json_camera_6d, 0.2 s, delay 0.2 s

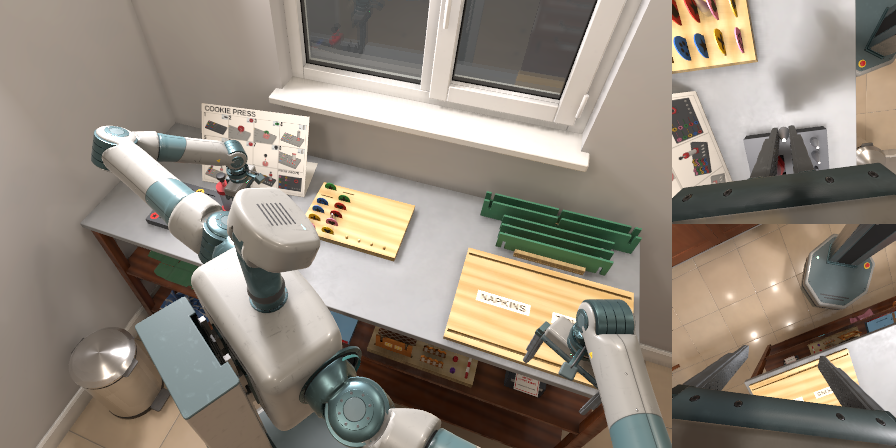R 460 328 1002, 4 64 77, -60 -60 53, 128. L -298 -43 1648, 4 64 76, -36 73 -59, 18. Base. Camera 1330, -4 -64 -77
{"right": {"position": [0.460, 0.328, 1.002], "rotation": [-0.796, 0.483, -0.364, -0.604, -0.596, 0.529], "gripper": 0.128}, "left": {"position": [-0.298, -0.043, 1.648], "rotation": [0.933, 0.246, -0.261, -0.356, 0.726, -0.589], "gripper": 0.018}, "base": [0.000, 0.000, 0.000]}

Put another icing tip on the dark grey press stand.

{"right": {"position": [0.460, 0.328, 1.002], "rotation": [-0.796, 0.483, -0.364, -0.604, -0.596, 0.530], "gripper": 0.128}, "left": {"position": [-0.412, -0.035, 1.641], "rotation": [0.931, 0.258, -0.260, -0.364, 0.723, -0.587], "gripper": 0.000}, "base": [0.000, 0.000, 0.000]}
